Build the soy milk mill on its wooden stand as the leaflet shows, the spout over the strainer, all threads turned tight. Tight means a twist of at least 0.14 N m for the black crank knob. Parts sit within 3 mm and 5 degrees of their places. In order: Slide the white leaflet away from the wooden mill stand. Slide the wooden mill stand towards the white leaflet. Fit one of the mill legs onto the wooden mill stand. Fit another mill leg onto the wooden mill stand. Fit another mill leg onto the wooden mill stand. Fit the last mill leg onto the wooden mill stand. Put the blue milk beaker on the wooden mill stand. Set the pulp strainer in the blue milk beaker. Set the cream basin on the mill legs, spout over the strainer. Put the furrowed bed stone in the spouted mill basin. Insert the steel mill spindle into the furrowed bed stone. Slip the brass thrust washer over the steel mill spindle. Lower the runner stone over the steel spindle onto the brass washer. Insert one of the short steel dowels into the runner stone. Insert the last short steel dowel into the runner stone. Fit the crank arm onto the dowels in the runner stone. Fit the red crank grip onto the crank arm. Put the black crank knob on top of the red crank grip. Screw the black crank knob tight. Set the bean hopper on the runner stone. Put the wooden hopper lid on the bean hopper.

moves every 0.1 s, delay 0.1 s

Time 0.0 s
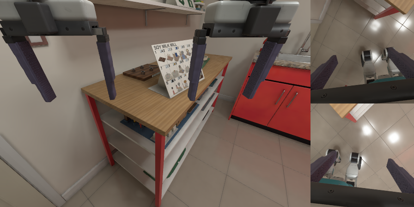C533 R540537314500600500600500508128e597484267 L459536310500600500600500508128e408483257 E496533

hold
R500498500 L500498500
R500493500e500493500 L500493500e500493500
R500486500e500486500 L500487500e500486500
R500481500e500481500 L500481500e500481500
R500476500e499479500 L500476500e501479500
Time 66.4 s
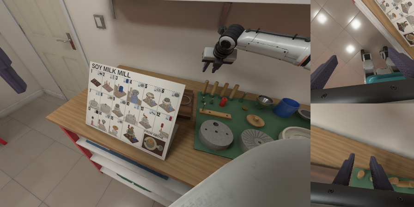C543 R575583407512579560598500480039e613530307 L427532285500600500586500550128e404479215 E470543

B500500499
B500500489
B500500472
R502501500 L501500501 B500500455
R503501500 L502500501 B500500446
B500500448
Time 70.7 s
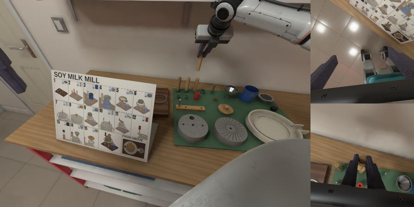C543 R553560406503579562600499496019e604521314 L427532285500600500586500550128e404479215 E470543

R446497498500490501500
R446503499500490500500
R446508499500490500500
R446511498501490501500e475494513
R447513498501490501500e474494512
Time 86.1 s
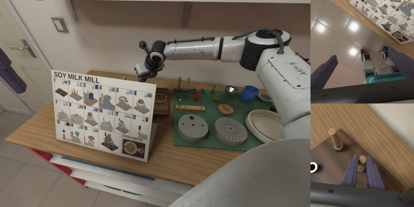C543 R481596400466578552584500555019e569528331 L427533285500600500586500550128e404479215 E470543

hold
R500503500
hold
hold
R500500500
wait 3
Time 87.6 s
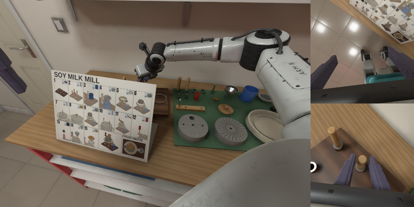C543 R481597400466578552584500555034e569529331 L427533285500600500586500550128e404479215 E470543

hold
R499488499
R501475500
R510467502499503500500
R522468503498508499500
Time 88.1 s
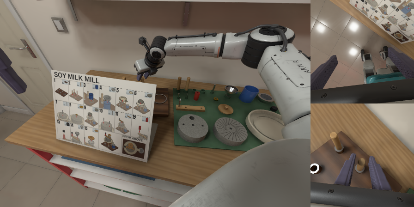C543 R483588401467579552585500553034e571526330 L427533285500600500586500550128e404479215 E470543

R537477505497512498500e515486494
R548489507495516498503e518489493
R554499508495518498500
R555503508495518498504
R555505507494518498500
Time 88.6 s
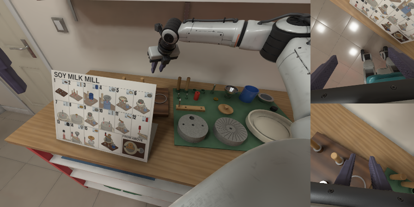C543 R508582404485584553596501527038e581522327 L427533285500600500586500550128e404479215 E470543

R555504507494518498500
R555504506495517499500e516501494
R554504506495517500500e516501493
R553505506495518500500e512502495
R550508505495517499500e509502496
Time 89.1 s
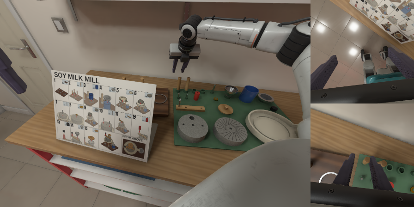C543 R538584408502589546600501494038e590523324 L427533285500600500586500550128e404479215 E470543

R538511504496513499500
R525513503498508500500
R513509501499504500500
R504503500
hold
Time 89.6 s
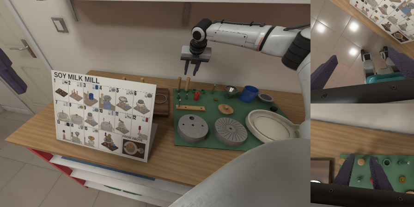C543 R550589409508591541598500480038e592525323 L427533285500600500586500550128e404479214 E470543

hold
hold
R500509500
R499518500
R499521500
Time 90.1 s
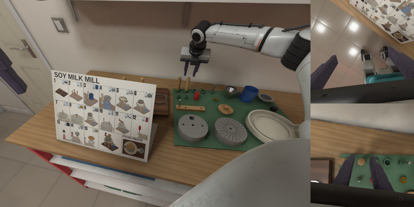C543 R550593409508591541598500480038e592526323 L427533285500600500586500550128e404479215 E470543

R500519500
R500518500
R500516500
R500510500
R500503500
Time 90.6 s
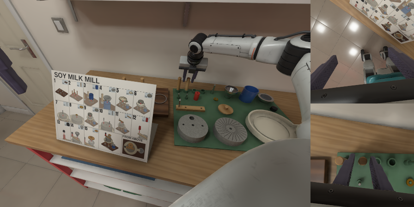C543 R550602409508591541598500480038e592529324 L427533285500600500586500550128e404479214 E470543

hold
R500499500500500500462
hold
hold
hold
hold
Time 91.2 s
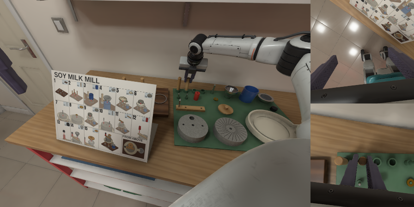C543 R550602409508591542598500480019e592529324 L427533285500600500586500550128e404479214 E470543

hold
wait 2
R500487500
R498473498500499500500e501488498
R492466489500494500500
R484466479500489500500
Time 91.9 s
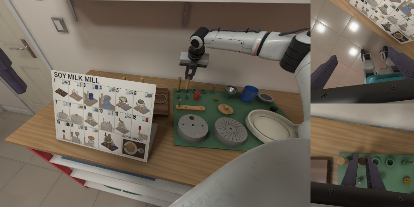C543 R548592407507590542599500484019e593525322 L427533285500600500586500550128e404479214 E470543

R477473470499484500500
R469481464499481500500
R464489462500479500500
R461492463500478500500e505497496
R458493465499478500500e498494500
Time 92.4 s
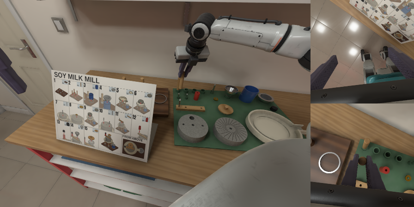C543 R532582388492590542598500519019e600524318 L427533285500600500586500550128e404479215 E470543

R455493468499479500500e494494503
R453493471499479500500e487493507
R451493475499478500500
R449492480500478501500
R449493484500478501500
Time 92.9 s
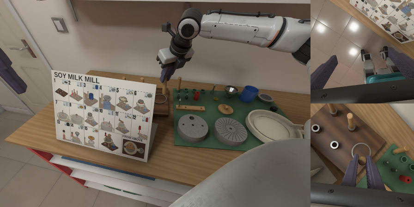C543 R506578374476591535582500557019e592520322 L427533285500600500586500550128e404479215 E470543

R447493489500478501500
R446493493500479500500e463492513
R446495497500479500500e460494512
R447498501500479501500e458499511
R447503505500479501500e455505510
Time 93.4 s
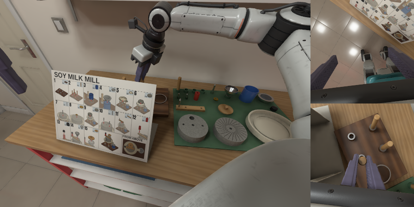C543 R477575370464591522553500585019e571518329 L427533285500600500586500550128e404479215 E470543

R449507508501479501500e451509509
R454515510501480501500e454514506
R461523510501483501500
R475527507501489501500
R488525504501494501500
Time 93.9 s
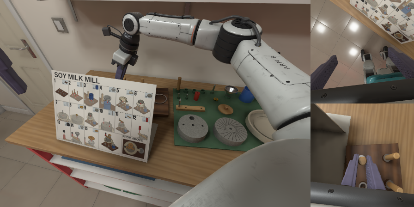C543 R455583374459591509523501597019e550524331 L427533285500600500586500550128e404479214 E470543

R497515503
hold
hold
R501500500
hold
R501502500
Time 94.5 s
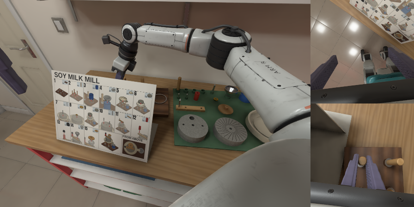C543 R453589375458590508520500598019e547528332 L427533285500600500586500550128e404479214 E470543

R501505500
R501506501
R501506501
R500505500
R500505500
